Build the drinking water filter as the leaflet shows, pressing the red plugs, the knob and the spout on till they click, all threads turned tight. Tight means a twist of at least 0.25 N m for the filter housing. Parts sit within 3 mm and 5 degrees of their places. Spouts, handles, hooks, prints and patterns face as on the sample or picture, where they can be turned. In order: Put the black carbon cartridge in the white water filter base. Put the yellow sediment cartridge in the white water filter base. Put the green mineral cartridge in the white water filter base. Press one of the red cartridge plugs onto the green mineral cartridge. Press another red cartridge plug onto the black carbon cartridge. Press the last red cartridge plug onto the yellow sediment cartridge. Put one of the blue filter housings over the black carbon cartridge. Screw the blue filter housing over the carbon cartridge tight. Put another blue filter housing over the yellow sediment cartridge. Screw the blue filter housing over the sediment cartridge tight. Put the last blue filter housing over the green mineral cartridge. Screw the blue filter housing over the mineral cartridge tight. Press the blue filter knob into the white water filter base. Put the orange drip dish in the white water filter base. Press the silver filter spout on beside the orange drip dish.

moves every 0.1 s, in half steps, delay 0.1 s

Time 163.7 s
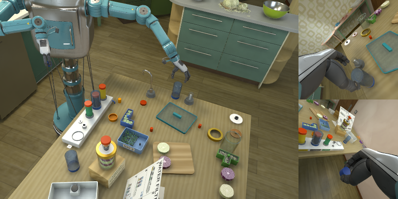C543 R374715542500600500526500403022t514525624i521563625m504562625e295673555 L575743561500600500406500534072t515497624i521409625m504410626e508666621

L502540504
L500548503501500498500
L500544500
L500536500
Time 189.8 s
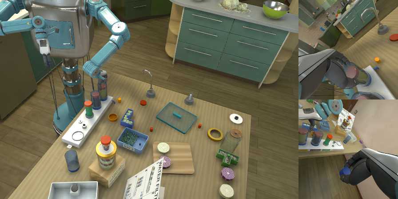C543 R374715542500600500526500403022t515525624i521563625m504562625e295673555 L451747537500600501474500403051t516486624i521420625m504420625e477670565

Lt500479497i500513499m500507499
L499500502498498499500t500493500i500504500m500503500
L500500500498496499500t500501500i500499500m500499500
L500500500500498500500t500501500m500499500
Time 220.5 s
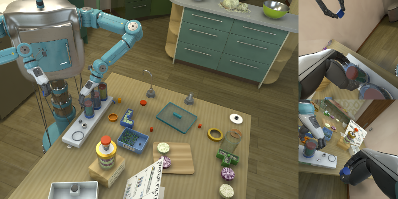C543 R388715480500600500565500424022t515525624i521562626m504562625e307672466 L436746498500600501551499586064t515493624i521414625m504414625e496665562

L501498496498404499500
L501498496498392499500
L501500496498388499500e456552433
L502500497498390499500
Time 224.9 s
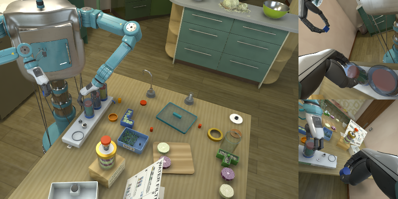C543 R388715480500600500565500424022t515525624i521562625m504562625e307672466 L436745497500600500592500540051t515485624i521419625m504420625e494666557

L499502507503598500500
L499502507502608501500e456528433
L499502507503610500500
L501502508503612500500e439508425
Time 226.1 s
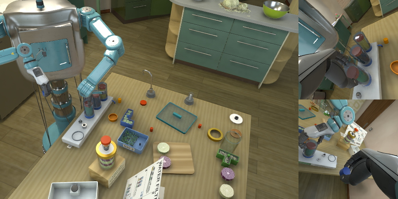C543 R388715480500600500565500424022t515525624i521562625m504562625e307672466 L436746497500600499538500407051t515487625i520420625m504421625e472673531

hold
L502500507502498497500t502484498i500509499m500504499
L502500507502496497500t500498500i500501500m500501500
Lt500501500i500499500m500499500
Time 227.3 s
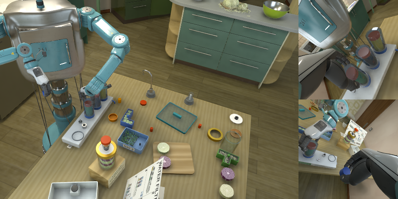C543 R389715480500600500565500424022t515525624i521562625m504562625e307672466 L437746498501600500585500448065t515494625i520414625m504414625e485673543

L497500500500392500500
L498500499500396500500e543476566
L498500499500402500500
L497498500499420502500e518456532
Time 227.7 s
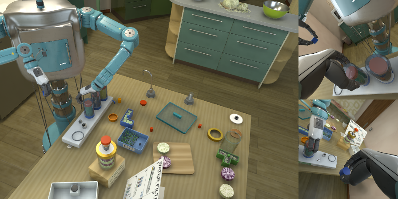C543 R388715480500600500565500424022t515525624i521562625m504562625e307672466 L436746498501600501599499514064t515493624i521414625m504414625e492670554

L497498500498444503500
L498498499499460502500e500458500
L498500499500464500500e491452485
L498500499500464500500e486452479
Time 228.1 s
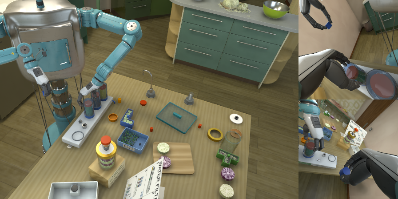C543 R388715480500600500565500424022t515525624i521562625m504562625e307672466 L436746498500600500583500556064t515493624i521414625m504414625e494661558

L499500502502464501500
L498500503502454501500
L500502500500440500500
L504500495498430499500
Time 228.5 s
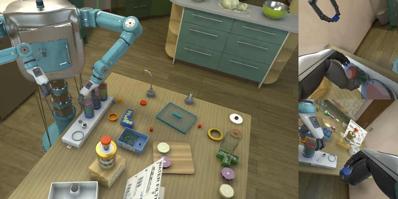C543 R388715480500600500565500424022t515525624i521562625m504562625e307672466 L435746498500600501559499581064t515493624i521414625m504414625e496663561

L504498495498418499500e500562510
L501498496498402499500
Rt502516496i499490497 L501498496498392499500
L501500496498390499500e458556437
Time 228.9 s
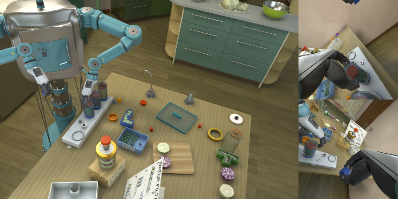C543 R388715480500600500565500424022t515525624i521562625m504562625e307672466 L436746498500600501499499600064t515493624i521414625m504414626e494677559

L502500497498390499500e445548424
L501502498500390500500
L500502500501390498500e431546429
L500502503501390498500e431516426
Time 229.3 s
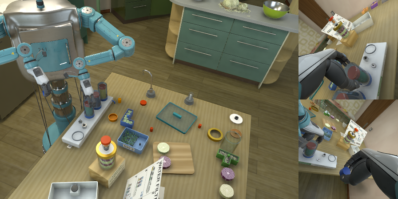C543 R388715480500600500565500424022t515525624i521563625m504562625e307672466 L436746497499600500434500575064t515493624i521414625m504414626e485685548

L499500502501418498500e449492442
L500498500501462498500
L500500500501490498500
hold
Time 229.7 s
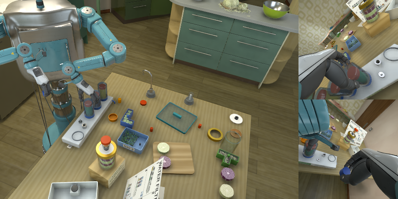C543 R388715480500600500565500424022t515525624i521563625m504562625e307672466 L437746497500600500404500527064t515493624i521414625m504414626e475686537

L500502500m500501500
L500502500502504501500t500494500i500506500m500506500
L500500500500506500500t500489500i500511500m500511500e502484497
L500500500500508500500t500496500i500503500m500501500e504478495
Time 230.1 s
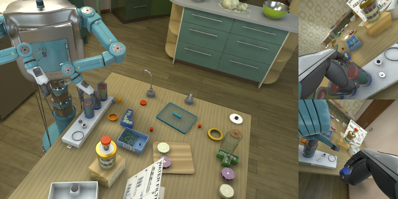C543 R388715480500600500565500424022t515525624i521563625m504562625e307672466 L436746497500600500404500529058t515490625i521417626m504417626e475685537

L500500500500510500500t500488499i499505499m500502499e504478495
L500500500500536500500t501478497i499512499m500504499e519472508
L501500498500574500500t501474495i499515498m500507498
L500500500500600500500t502476496i500516498
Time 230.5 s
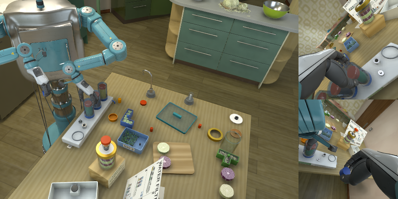C543 R388715480500600500565500424022t515525624i521563625m504562625e307672466 L436746497500600500412500547052t515487624i521419625m504420625e479679539

L500500500500608500500t502473494i500519496m500509498
L500500500502608501500i500519497
L499500502502610501500
L498500503500610503500e541448565
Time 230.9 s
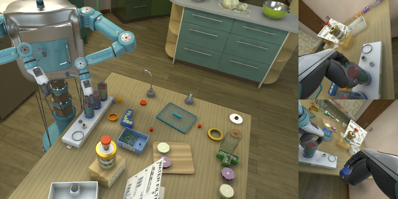C543 R388715480500600500565500424022t515525624i521563625m504562625e307672466 L436746497500600501470499595051t515486624i521420625m504421625e492671554

L496500505500610503500
L496500505502600501500
L496500505502584501500e488422480
L495500506502574501500
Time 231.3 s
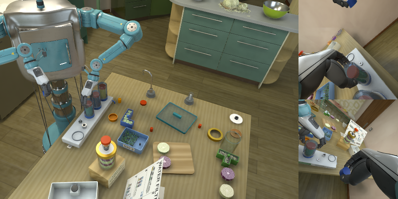C543 R389715480500600500565500424022t515525624i521563625m504562625e307672466 L436746497501600500544499590051t513485624i521419625m504420625e494657557

L498500506502558501500t505474495i499520497m501510498e455416444
L499500504502536501500e472456468
L500500503500520500500e492494491
L498500503501516498500
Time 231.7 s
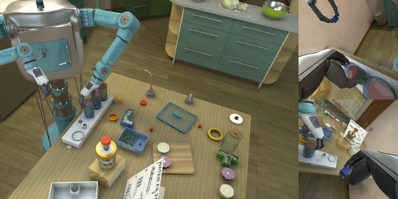C543 R388715480500600500565500424022t515525624i521563625m504562625e307672466 L436746497500600500573500569051t513485624i521419625m504420625e488647550

L498500506503516500500
L498500506502518501500
L498500506502518501500
L498500506503516500500
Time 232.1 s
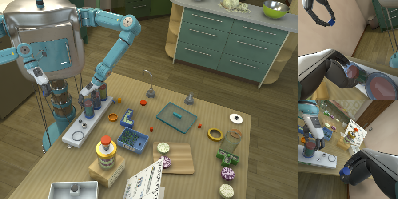C543 R389715480500600500565500424022t515525624i521563625m504562625e306672466 L436746497500600499580500559051t514486624i521419625m504420625e492655555

L498500506503516500500
L498500506502518501500
L498500506502518501500
L498500506503516500500
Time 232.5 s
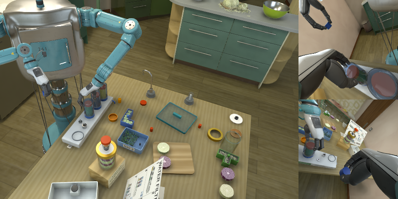C543 R388715480500600500565500424022t515525624i521563625m504562625e306672466 L436746497500600500587500549051t514486624i521419625m504420625e494661557

L498500506503516500500
L499500507503530500500
L499500507503566500500e489532479
L499500507502596501500
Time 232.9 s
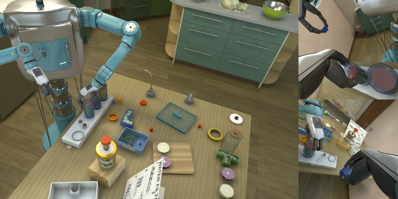C543 R388715480500600500565500424022t515525624i521563625m504562625e306672466 L436746497500600500593500537051t514485624i521419625m504420625e493663556

L501500508502608501500t506474495m500510498e459528435
L501500508503610500500
Rt500516496i499490497m501496499 L501500508503610500500
L501500508503610500500e436506433
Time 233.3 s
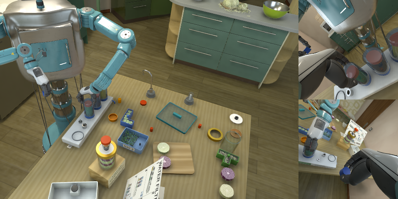C543 R388715480500600500565500424022t515525624i521563625m504562625e307672465 L436746497500600499594500465051t514486624i520419626m503420625e485670544

L504500508501610498500
L505500506501594498500e442496447
L505500506504552498500
L505500506502518497500
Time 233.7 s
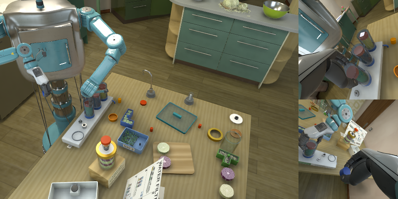C543 R388715480500600500565500424022t514525624i521563625m504563625e307672466 L436746497499600499540500408051t515487625i520420626m503422625e471670530

hold
hold
L505500506503498500500t503483497i500511498m501505499
L505500506503496500500t501497500i500502500m500501500
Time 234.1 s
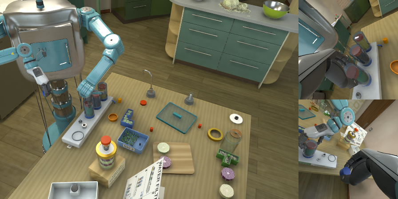C543 R388715480500600500565500424022t514525624i521563625m504563625e307672466 L436746497500600499537500407051t515487625i520421626m503422625e471670530

Rt502516496 Lt500501500i500499500m500499500
Lt501501500i500498500m500498500
L504500505500498500500t502500500i500497500m500497500
L502500504500490500500t502501500i500497500m500497500
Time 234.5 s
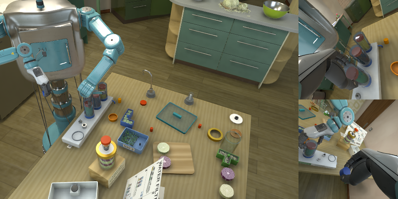C543 R388715480500600500565500424022t514525624i521563625m504563625e307672466 L437746498500600500539500408056t513491624i520419625m503420625e472670530

L499500502500454500500t502504500i500494500m500494500
L499500502501416498500t502504500i501496500m501495500e548502542
L499500502500394500500t501502500
L500498500500390500500t500499500e564492567
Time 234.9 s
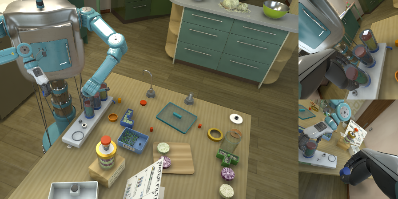C543 R388715480500600500565500424022t514525624i521563625m504563625e307672466 L437746498501600500573499431065t515494624i521414626m504414625e481671539

L497498500502390501500
L497498500499390502500e553480572
Rt503516496m500495498 L498500499499394502500
L498500499500400500500
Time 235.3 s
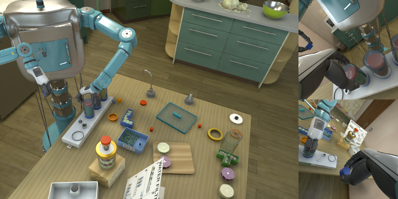C543 R388715480500600500565500424022t514525624i521563625m504563625e306672466 L436746498501600501600499495064t515493624i521414626m504414625e490668550

L498500499499426502500e515458527
L498498499499454502500
L498498499500472500500
L498500499500476500500
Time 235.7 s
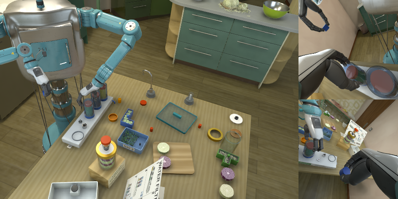C543 R388715480500600500565500424022t516525624i521563625m504563625e307672466 L436746498500600501586499551064t515493624i521414626m504414625e493659556

L500500500500476500500
L500500500500476500500
L500500500500476500500e480460477
L499500502500478500500
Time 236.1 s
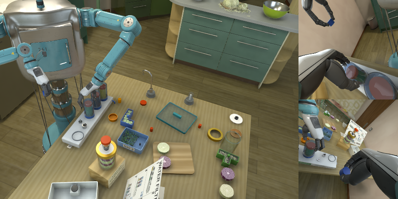C543 R388715480500600500565500424022t516525624i521563625m504563625e307672466 L436746498500600500576499565064t515493624i521414626m504414625e490650552

L496500502502478501500
L497502500502464501500
L501502498500442500500
L505498496498426499500
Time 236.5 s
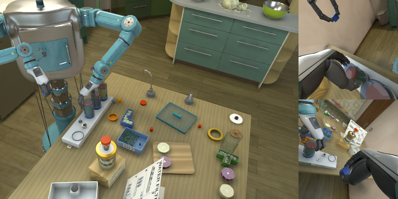C543 R388715480500600500565500424022t516525624i521563625m504563625e306672466 L435747498500600502560499580064t515493624i521414626m504414625e495662560

L505498496498412499500e504572518
L504498495498400499500
L501498496498392499500e470556454
L501500496498390499500
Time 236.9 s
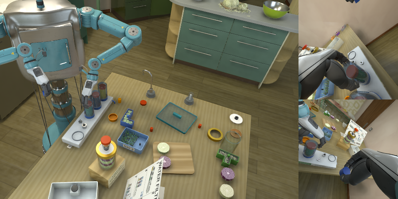C543 R388715480500600500565500424022t516525624i521563625m504563625e307672466 L436746498500600501497499600064t515493624i521413626m504414625e493676559

L500500497500390497500e443550423
L500502500501390498500
Rt501515496 L500502500501390498500e431542429
L500502503501392498500e432514427
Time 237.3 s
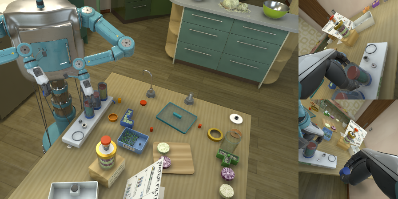C543 R388715480500600500565500424022t516525624i521563625m504563625e307672466 L437746497499600500425499566064t515493624i521413626m504414625e481687544

L499500502502422497500e452492445
L500500500502466497500
hold
hold
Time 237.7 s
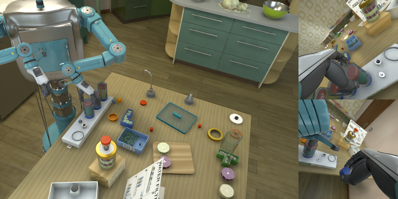C543 R388715480500600500565500424022t516525624i521563625m504563625e307672466 L437746497500600500404500527064t515493624i521413626m504414625e475686538

hold
L498500499500500500500
Lt500496500i500503500m500504500
L500500500500504500500t500490500i500509500m500509500e502488497
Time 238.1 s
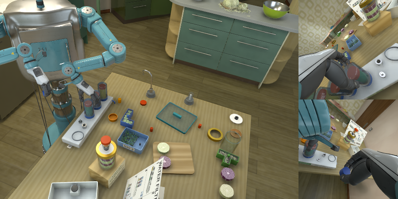C543 R388715480500600500565500424022t516525624i521563625m504563625e307672466 L437746497500600500404500527064t515493624i521414626m504414625e475686537

L500500500500508500500t500498500i500501500m500501500e502482494
L500498500500510500500t500491500i500504500m500501500e504480495
L500500500500522500500t501482498i500509499m500503499e512476501
L501500498500558500500t502473496i500516498m500507499
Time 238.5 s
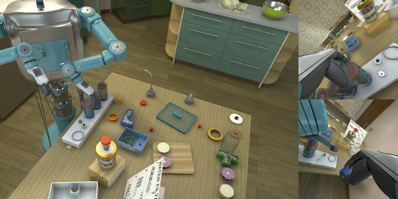C543 R388715480500600500565500424022t516525624i521563625m504563625e307672466 L436746497500600500406500533054t515488625i521418626m504418625e476682537

L501500498500592500500
L502500501499606502500t502472494i499518497m500509498
Rt500515496 L500500500500610503500i499519497
L499500502502610501500e556456574
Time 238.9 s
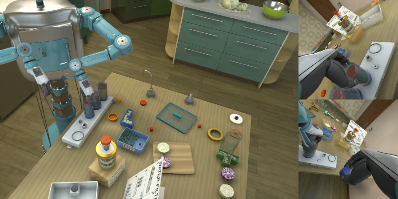C543 R388715480500600500565500424022t515525624i521563625m504563625e307672466 L436746497500600500445500583051t515486625i521419625m504420625e488674548

L499500502500610500500m501508499
L498500503499610502500e531444552
L496500505500604503500
L496502505502586501500
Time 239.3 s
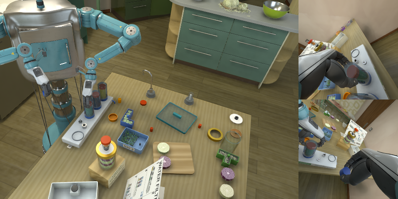C543 R389715480500600500565500424022t515525624i521563625m504563625e307672466 L436746497501600500521500598051t514485624i521418625m504420625e495662559

L496502505502572501500
L497502508502564501500e461412449
L498500506502548501500t505474495m500510498e460436451
L499500504503530500500e477470474
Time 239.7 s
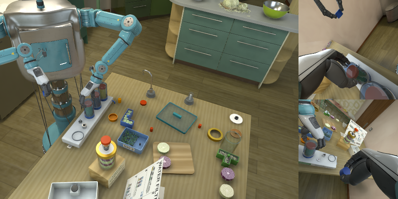C543 R388715480500600500565500424022t515525624i521563625m504563625e307672466 L436747498500600500567500574051t512485624i521418625m504419625e489648551

L500500503501518498500t507474495
L499500504501516498500e506518505
L496500505503516500500e515526514
L495500506502516501500
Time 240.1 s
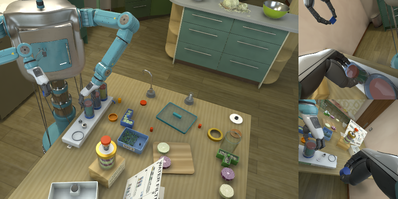C543 R388715480500600500565500424022t515525624i521563625m504563625e307672466 L437746497501600500577500564051t516485625i521418625m503420625e490650551

L497500508502518501500
L497500508502518501500
L497500508503516500500
L497500508503516500500
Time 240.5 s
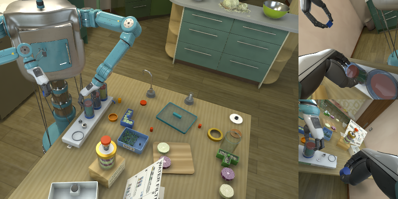C543 R388715480500600500565500424022t515525624i521563625m504563625e307672466 L437746497500600499584500554051t516485625i521418625m503420625e493657555

L497500508502518501500
L497500508502518501500
L497500508503516500500
L497500508503530500500t503474494m501509498
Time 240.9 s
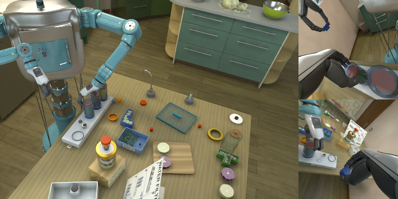C543 R389715480500600500565500424022t515525624i521563625m504563625e307672466 L437746497500600499590500544051t515485625i521418625m503420625e493661556

L498502509503566500500e487538477
L500502510504596501500e471540452
L500500510504608501500e459532438
L500500510503610500500e448524430
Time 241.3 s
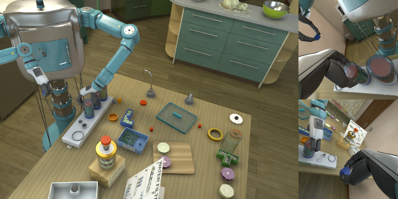C543 R388715480500600500565500424022t515525624i521563625m504563625e307672466 L437747497501600499600499504051t514485624i521418625m503420625e491667551

L501500508503612500500e440516428
L501500508503612500500
L503500510504610498500e433502436
L504500508504594498500e444496451
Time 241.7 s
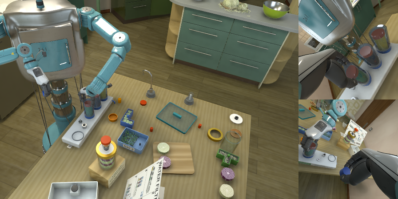C543 R388715480500600500565500424022t515525624i521563625m504563625e307672466 L436747497499600499566500424051t513486624i521420625m503421625e475671533

L504500508502552497500e468496473
L504500508501518498500t506472494i500517497
hold
hold
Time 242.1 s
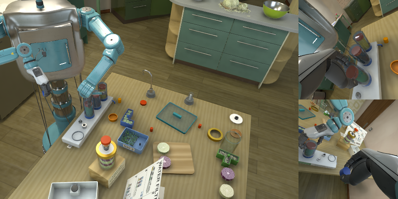C543 R388715480500600500565500424022t515525624i521563625m504563625e307672466 L436747497499600499537500407051t514487624i521420625m503422625e471670530

L505500506502498497500t504482498i500510499m500504499
L505500506502496497500t500497500i500502500m500501500
Lt500501500i500499500m500499500
L505500506503498500500t501501500i500498500m500498500
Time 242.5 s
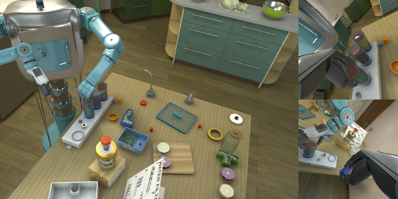C543 R388715480500600500565500424022t515525624i521563625m504563625e307672466 L436747497500600499539500408053t512489624i521420625m503421625e471670530

Lt501501500i500498500m500498500
L502500504501492498500t502501500i500497500m500497500
L499500504501454498500t502505500i500495500m500494500
L498500503500414500500t503504500m501495500e553502546
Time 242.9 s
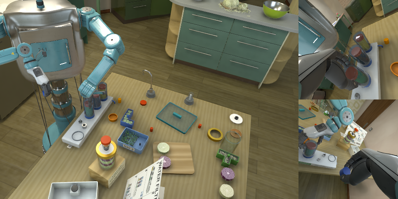C543 R388715480500600500565500424022t515525624i521563625m504563625e307672466 L437747498500600500544500410059t512491624i521417625m503418625e474670532

L500500503500392500500
L500500500500388500500t501500500e566492572
L497500500500388500500t500499500
L497498500500388500500e555478576
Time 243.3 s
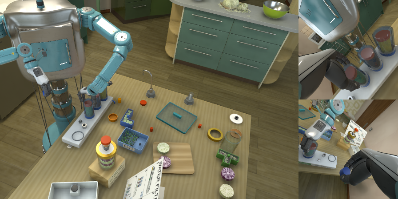C543 R389715480500600500565500424022t515525624i521563625m504563625e307672466 L437747498501600500594499467065t515494624i521414625m504414625e487669546

Rt502515496m500494497 L497498500499392502500t500499500
L500498500499400502500e529456548
L498498499499426502500
L498498499500458503500
